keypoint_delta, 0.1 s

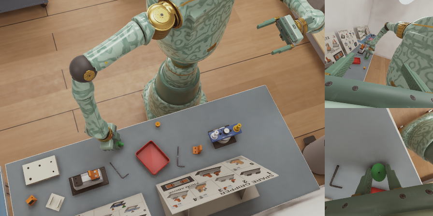R -129 1388 416, 33 94 -2, 4 0 100, 31. L 460 989 726, -92 7 -38, -38 -9 92, 110. Base. Camera 2288, 5 92 39, 100 -5 0

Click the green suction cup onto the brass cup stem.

R500500500500501504500501495 L500500500 B500500500
